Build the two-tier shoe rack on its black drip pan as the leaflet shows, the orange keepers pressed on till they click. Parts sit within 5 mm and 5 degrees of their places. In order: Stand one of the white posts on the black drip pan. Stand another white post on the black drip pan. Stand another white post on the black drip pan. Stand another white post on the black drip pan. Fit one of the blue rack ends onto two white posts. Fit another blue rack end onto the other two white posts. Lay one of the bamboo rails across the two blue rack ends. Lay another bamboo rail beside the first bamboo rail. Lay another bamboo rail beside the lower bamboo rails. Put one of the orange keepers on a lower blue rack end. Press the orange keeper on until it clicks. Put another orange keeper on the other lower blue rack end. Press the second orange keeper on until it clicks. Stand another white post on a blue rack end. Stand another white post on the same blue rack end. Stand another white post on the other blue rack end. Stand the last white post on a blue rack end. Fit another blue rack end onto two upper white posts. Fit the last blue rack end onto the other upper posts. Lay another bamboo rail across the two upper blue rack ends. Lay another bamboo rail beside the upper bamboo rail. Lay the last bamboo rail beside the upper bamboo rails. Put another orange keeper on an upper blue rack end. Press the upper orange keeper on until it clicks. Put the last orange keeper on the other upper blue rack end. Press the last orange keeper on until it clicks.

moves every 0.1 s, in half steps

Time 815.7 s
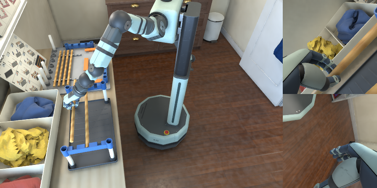C548 R592830624528584546404525513081t513490603i518589604m503590605r489590602e563727603 L414713412501600500598499520011t513470604i520446605m505446605r492464547e476617451

L512504463501498498500
hold
hold
hold
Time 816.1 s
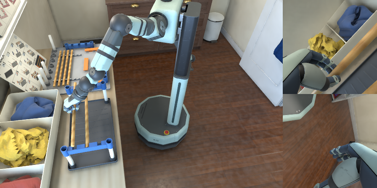C548 R592830624528584546404525513081t513490603i518589604m503590605r489590602e562727603 L415713409501600501598499520011t513470604i520446605m505446605r492464547e477619449

hold
hold
L502498504
hold
hold
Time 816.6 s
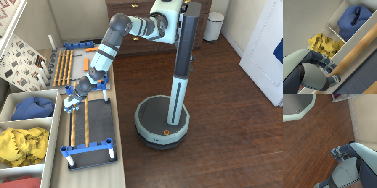C548 R592830624528584546404525513081t513490603i518589604m503590605r489590602e562727603 L415713410501600500598499520011t513470604i520446605m505446605r492464547e476619449

Lt502489497i498506498m500506498r500499499
hold
hold
L502506504504500501500
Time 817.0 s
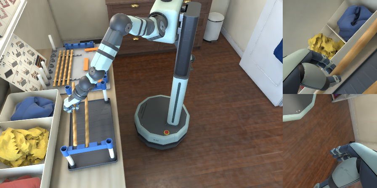C548 R592830624528584546404525513081t513490603i518589604m503590605r489590602e562727603 L415713410501600500598499520011t514470605i519446605m506447605r492464546e476619449

L502514504509500502500
L503520503509500502500
L503520500506500502500
L503518497
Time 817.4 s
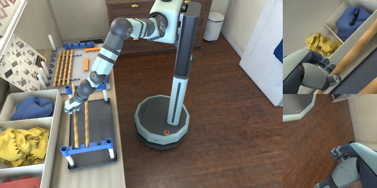C548 R592830624528584546404525513081t513490603i518589604m503590605r489590602e562727603 L415717410500600506598499520011t514471605i519446605m506447605r492464546e477623447

L502512494
L501508496
L503510500498500499500
L504516501497500497500
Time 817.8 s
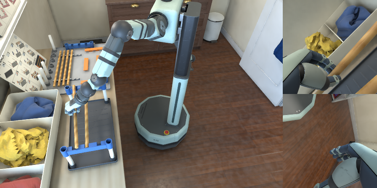C548 R592830625528584546404525513081t513490603i518589604m503590605r489590602e562727603 L415719409499600506598499520011t514471605i519447605m506447605r492464546e477625445

L504520501494500498500
L500520503494500498500t500488496i500505499m499504499
L498510506496500499500t499494498i500504499m500502499
Lt498499500i500504499m500501500
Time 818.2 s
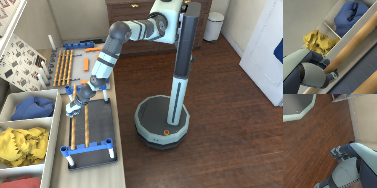C548 R592830624528584546404525513081t513490603i518589604m503590605r489590602e562727603 L415723409501600502598499520000t514461602i519450604m505451603r492464546e475626446

Li500504499
Lt500498500i500504499m500501500
Lt500496499m500502500
hold
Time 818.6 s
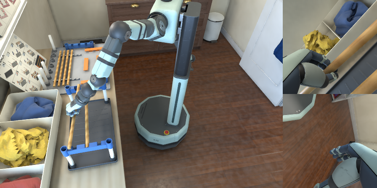C548 R592830624528584546404525513081t513490603i518589604m503590605r489590602e562727603 L415723409501600502598499520000t513462603i519453604m505453603r492464546e475626446

hold
L503480503497500500500t500496498i499503499m500501499
L503462503
L500452503i500504499
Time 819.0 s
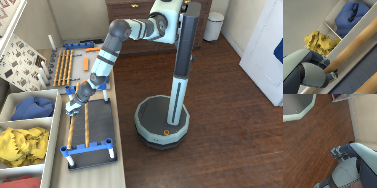C548 R592830624528584546404525513081t513490603i518589604m503590605r489590602e562727603 L415719409501600501598499520000t513462602i519453604m505453603r492464546e476623447

L502458501500498500500t501496499m500501500
L500472503
hold
hold
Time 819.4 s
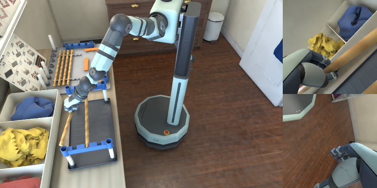C548 R592830624528584546404525513081t513490603i518589604m503590605r489590602e562727603 L415714410501600501598499521000t513462603i520454604m505453603r492464546e476619449

hold
L503508503500496500500m500502499
L505516504502490501500i499503499
L506520502502488501500
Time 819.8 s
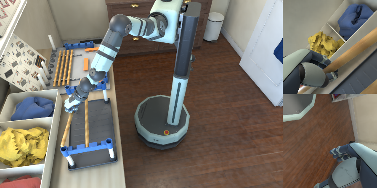C548 R592830624528584546404525513081t513490603i518589604m503590605r489590602e562727603 L415716410501600502597499524000t513462603i520454604m505454603r492464546e476620449

L504516501502490501500
L503510503500494500500
hold
hold
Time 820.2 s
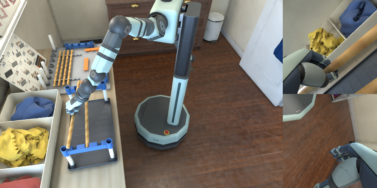C548 R592830624528584546404525513081t513490603i518589604m503590605r489590602e562727603 L415718410500600502596499529000t513462603i519454604m505454603r492464546e476621449

hold
L502496501498494499500
L503496503496490499500
L503494503493486499500
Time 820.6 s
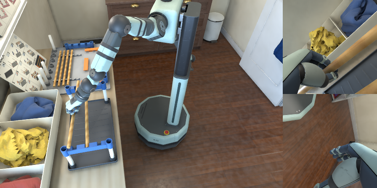C548 R592830624528584546404525513081t513490603i518589604m503590605r489590602e562727603 L415718410501600501595499532000t513462603i519454604m505454603r492464546e475620450

L503494503491486498500t501493497
L503496503494488498500
L502496504494490498500
hold
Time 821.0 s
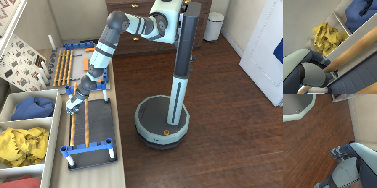C548 R592830624528584546404525513081t513490603i518589604m503590605r489590602e562727603 L416718410502600496591499541000t513461602i519453604m505454603r492464546e473618453

hold
hold
hold
L503506503504498501500
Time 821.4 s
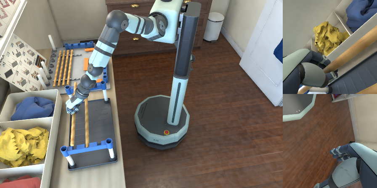C548 R592830624528584546404525513081t513490603i518589604m503590605r489590602e562727603 L416717410503600495591499541000t513461602i519453604m505454603r492464546e473617454

L502514504507496501500
L502520504507496501500
L502522501504498501500
L503520497
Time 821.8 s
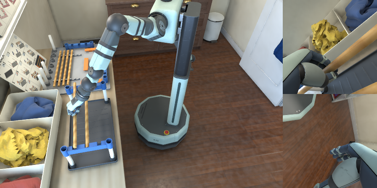C548 R592830624528584546404525513081t513490603i518589604m503590605r489590602e562727603 L416722410502600500590498543000t513461602i519453604m505454603r492464546e473621451

L504512495502500501500
L503508497
L501506498497500500500
L502508501496502499500
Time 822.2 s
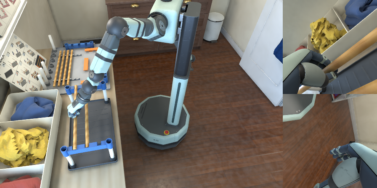C548 R592830624528584546404525513081t513490603i518589604m503590605r489590602e562727603 L416724409502600500590498543000t513461602i519453604m505454603r492464546e472623450

L502510504494502498500
L502510504493500499500
L502508504
L502504504
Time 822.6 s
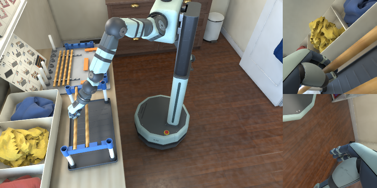C548 R592830624528584546404525513081t513490603i518589604m503590605r489590602e562727603 L416727409503600496590499543000t513461602i520453604m505454603r492464546e471624451

hold
hold
hold
Lt501497499i500502500m500501500
Lt500501500i500501500m500501500
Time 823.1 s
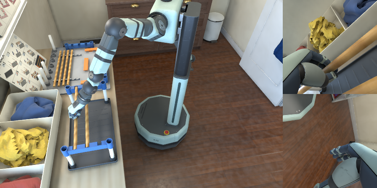C548 R592830624528584546404525513081t513490603i518589604m503590605r489590602e562727603 L416727410503600496590499543000t513461602i520453604m505454603r492464546e471624451

Li500499500m500499500
hold
Lt500501500i500499500m500498500
Li500499500m500498500
